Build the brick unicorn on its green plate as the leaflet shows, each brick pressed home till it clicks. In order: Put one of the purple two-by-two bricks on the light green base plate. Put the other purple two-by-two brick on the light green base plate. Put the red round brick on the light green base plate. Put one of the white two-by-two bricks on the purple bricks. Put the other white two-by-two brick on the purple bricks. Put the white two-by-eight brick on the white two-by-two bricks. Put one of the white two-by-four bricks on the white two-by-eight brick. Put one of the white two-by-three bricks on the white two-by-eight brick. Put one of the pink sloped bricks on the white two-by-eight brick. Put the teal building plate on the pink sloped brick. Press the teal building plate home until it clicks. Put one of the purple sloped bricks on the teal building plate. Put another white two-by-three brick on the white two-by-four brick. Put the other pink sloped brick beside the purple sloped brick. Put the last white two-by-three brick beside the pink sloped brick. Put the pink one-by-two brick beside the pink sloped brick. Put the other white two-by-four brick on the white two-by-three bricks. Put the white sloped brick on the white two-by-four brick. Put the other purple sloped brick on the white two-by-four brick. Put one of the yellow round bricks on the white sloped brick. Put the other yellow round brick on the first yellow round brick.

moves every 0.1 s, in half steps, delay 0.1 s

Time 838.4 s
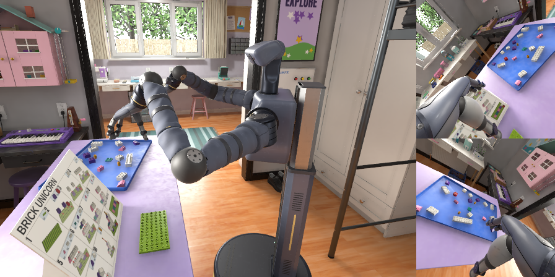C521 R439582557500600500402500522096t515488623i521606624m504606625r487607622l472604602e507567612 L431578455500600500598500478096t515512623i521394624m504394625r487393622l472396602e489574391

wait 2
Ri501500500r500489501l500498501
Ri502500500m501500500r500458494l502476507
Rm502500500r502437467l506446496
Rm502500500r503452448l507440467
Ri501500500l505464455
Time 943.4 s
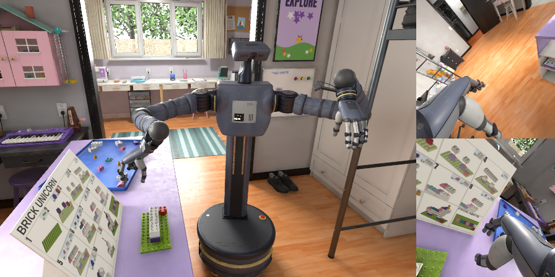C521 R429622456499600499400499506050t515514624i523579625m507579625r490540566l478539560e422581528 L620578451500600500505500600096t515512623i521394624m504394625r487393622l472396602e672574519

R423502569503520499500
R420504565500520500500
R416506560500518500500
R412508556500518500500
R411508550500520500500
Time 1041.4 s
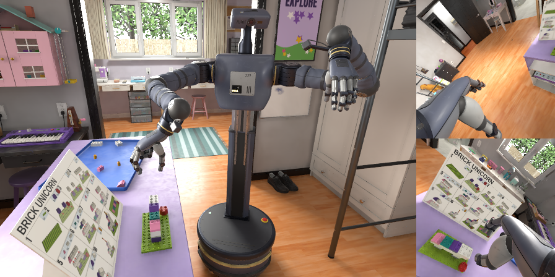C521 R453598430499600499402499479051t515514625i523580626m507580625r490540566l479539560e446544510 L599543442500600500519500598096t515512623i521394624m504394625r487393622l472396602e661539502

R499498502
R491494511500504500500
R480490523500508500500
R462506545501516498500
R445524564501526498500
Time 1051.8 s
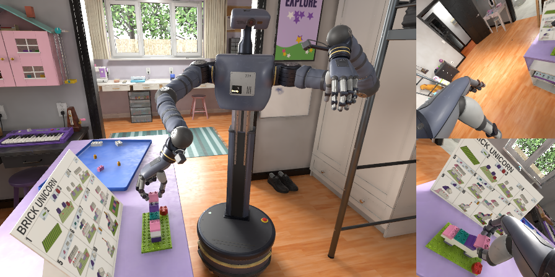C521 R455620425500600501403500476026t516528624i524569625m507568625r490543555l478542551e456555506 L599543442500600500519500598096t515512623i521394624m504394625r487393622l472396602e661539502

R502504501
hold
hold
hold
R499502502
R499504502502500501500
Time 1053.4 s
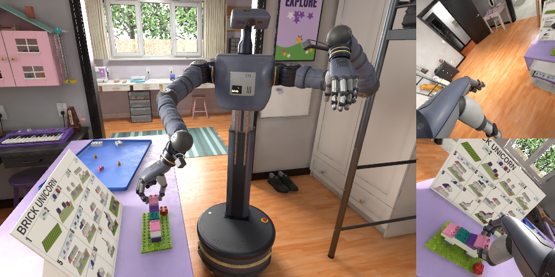C521 R455623425499600501403499476026t516527624i524569625m507568625r490543555l478542551e457556506 L599543442500600500519500598096t515512623i521394624m504394625r487393622l472396602e661539502

R502504501
R501506498
R501510498t503524492m498486495
R500516500
R500520500
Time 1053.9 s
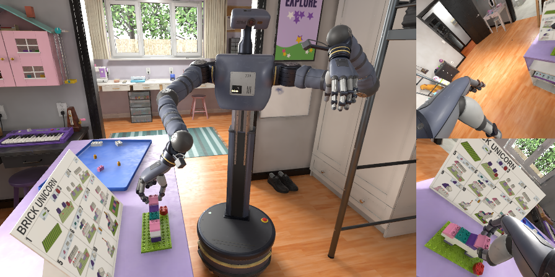C521 R455623425499600501403499476026t516527624i524569625m507568625r490543555l478542551e458556506 L599543442500600500519500598096t515512623i521394624m504394625r487393622l472396602e661539502

R500522500
R500518500
R500516500501500498500
R500510500
R500502500
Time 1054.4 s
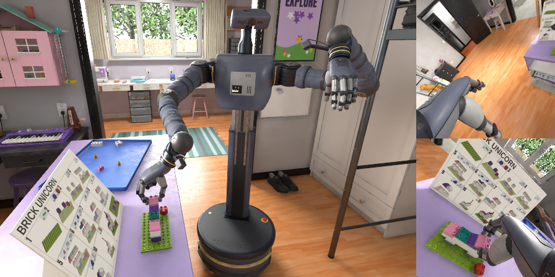C521 R455624425499600500403499476026t516528624i524569625m505568625r490543555l478542551e458557506 L599543443500600500519500598096t515512623i521394624m504394625r487393622l472396602e661539502

R500500500
hold
hold
R502500501t502518495i499491498m500490497
Rt501506499i500497500m500497499
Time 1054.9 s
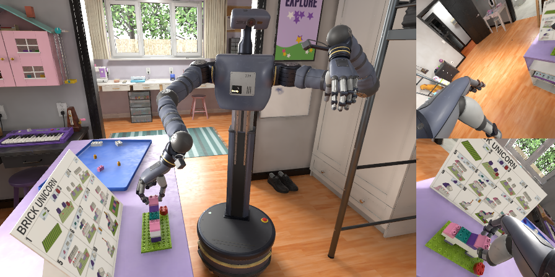C521 R455624425499600501403500476026t516527624i524569625m505568625r490543555l478542551e458557506 L599543442500600500519500598096t515512623i521394624m504394625r487393622l472396602e661539502

R500498500t500499500i500501500m500501500
Rt500498500i500502500m500502500
R500498500t500497500i500503500m500503500
R500492500t500496500i500504500m500504500
R500474500t500489500i500509500m500509500r500498504l500498504e491480499
R499452502t499491500i500506500r500499503l500499503
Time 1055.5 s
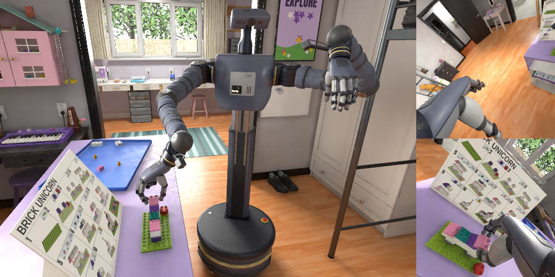C521 R455623425500600501403500476033t516524625i524572625m505571625r490543555l478542551e457556507 L599543442500600500519500598096t515512623i521394624m504394625r487393622l472396602e661539502

R492428512i500504500m501505500r500498506l501498505
R484412525500498500500l500500503
R473416547500496500500l500500503
R463432569501496498500r500500502l500500502e413466554
R453454584501494498500r500500502e410474566
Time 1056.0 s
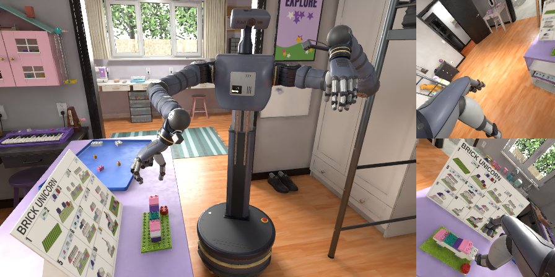C521 R452604431499600500403499474050t515514625i524579625m506580625r490540562l478540557e445547511 L599543442500600500519500598096t515512623i521394624m504394625r487393622l472396602e661539502

R451472592503494499500r500500502l501500501e414482575
R449482595503494499500r500500502l501500501e421488583
R449484595500494500500r500500502e427486589
R449484595500494500500l500499501
R449486595503494499500
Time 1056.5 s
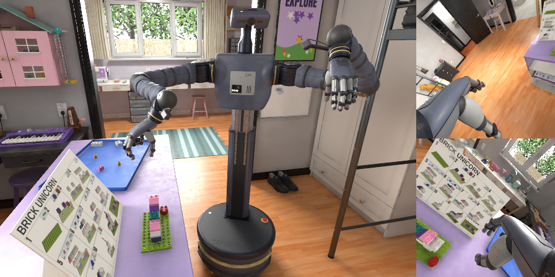C521 R439595455499600500405499469050t515514625i524579625m506580625r490540565l479540559e422541533 L599543442500600500519500598096t515512623i521394624m504394625r487393622l472396602e661539502

R449482595503494499500
R449486595501492498500
R450486594501492498500
R449484595502494501500
R449488595502494501500
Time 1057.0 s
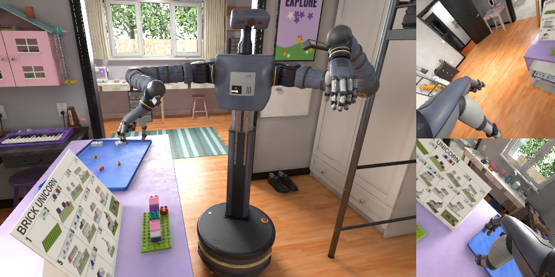C521 R425591482500600500407500463050t515514625i524579625m506580625r490540566l478539559e409539562 L599543442500600500519500598096t515512623i521394624m504394625r487393622l472396602e661539502

R449492595501494498500
R450494594501494498500
R450498594500494500500
R449504595500494500500
R450508596500494500500e537488621
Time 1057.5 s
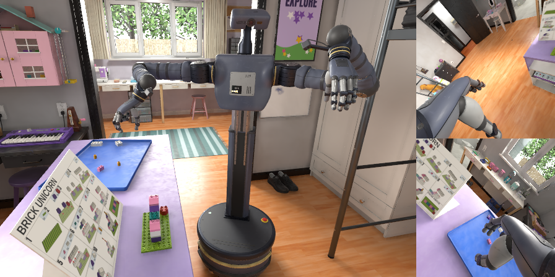C521 R411589508499600500410500457050t515514625i524579625m506580625r490540566l478539559e409534597 L599543442500600500519500598096t515512623i521394624m504394625r487393622l472396602e661539502

R451510595500494500500
R450514594500494500500
R449520595501494498500
R450524594501494498500
R451528592500494500500e559488571
